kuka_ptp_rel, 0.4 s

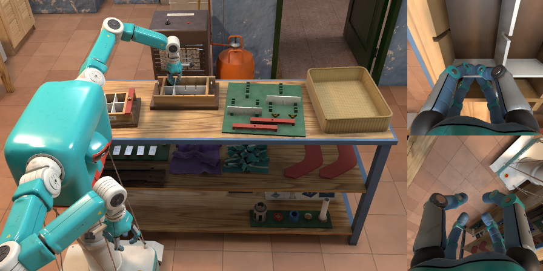R joints 22 97 1 130 108 -100 -43, 298 -402 212, 0 0 -100, 0 100 0, 34, tips 0 -24 123, 24 0 123, 0 24 123, -24 0 123. L joints 50 105 -73 87 -72 67 -54, 335 652 73, -2 2 -100, 70 -72 -3, 4, tips 0 8 123, 7 0 123, 0 -10 122, -9 0 123. Torso joints 418. Base. Camera 611 -1108 1240, -6 75 -65, 100 5 -4

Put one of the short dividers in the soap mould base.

R: PTP_REL {A1 -0.30, A2 0.04, A3 0.26, A4 -0.02, A5 0.00, A6 0.04, A7 -0.08}
R: GRIP(34.5)
L: PTP_REL {A1 0.02, A2 0.06, A3 0.01, A4 0.11, A5 -0.03, A6 0.00, A7 0.07}
L: GRIP(16.8)
L: SET_thumb({thumb_x 0.0, thumb_y 11.2, thumb_z 1.6})
L: SET_index({index_x 14.9, index_y 0.0, index_z 2.6})
L: SET_middle({middle_x 0.0, middle_y -12.1, middle_z 2.6})
L: SET_ring({ring_x -12.3, ring_y 0.0, ring_z 2.7})
